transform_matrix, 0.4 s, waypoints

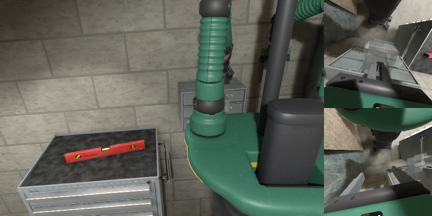R 359 -127 399, 0 0 -100, -12 99 0, 96. L 401 111 311, 24 3 -97, -13 99 0, 12. Camera -645 286 769, 89 10 -45, 8 -99 -6
right matrix: -0.993 -0.122 -0.003 0.359 -0.122 0.993 -0.001 -0.127 0.003 0.000 -1.000 0.399; gripper: 0.096
left matrix: -0.963 -0.126 0.237 0.401 -0.122 0.992 0.035 0.111 -0.239 0.005 -0.971 0.311; gripper: 0.012

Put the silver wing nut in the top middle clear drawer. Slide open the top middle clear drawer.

right matrix: -0.992 -0.128 0.011 0.358 -0.128 0.992 0.003 -0.126 -0.011 0.001 -1.000 0.399
left matrix: -0.962 -0.127 0.241 0.409 -0.123 0.992 0.029 0.112 -0.243 -0.002 -0.970 0.255; gripper: 0.000
